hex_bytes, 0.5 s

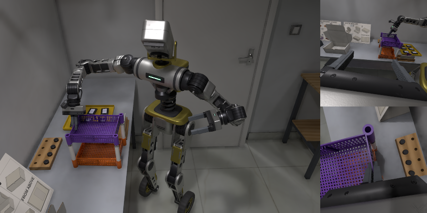R -460 868 1083, 0 91 -42, -100 1 3, 3. L 141 725 920, -96 27 -4, 0 14 99, 110. Base. Camera 1070, 0 56 83, 100 1 0

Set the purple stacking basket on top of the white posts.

7D57F78707F38007FFFFF800800800800800800000800800800
